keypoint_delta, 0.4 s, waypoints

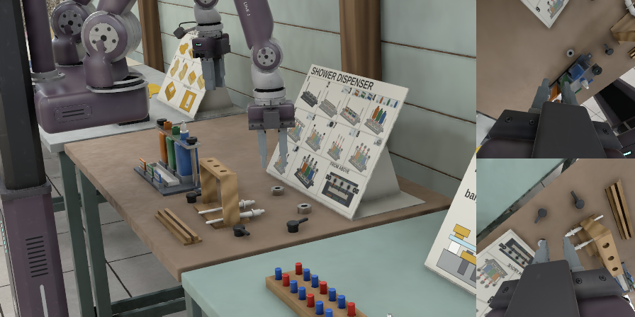R 40 472 1593, -1 100 -1, -100 -1 1, 30. L -87 377 1990, 1 100 0, -59 0 -80, 28. Base. Camera 615, -2 28 96, 100 7 0

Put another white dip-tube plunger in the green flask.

R491530552502500514504501493 L500500500 B500500500
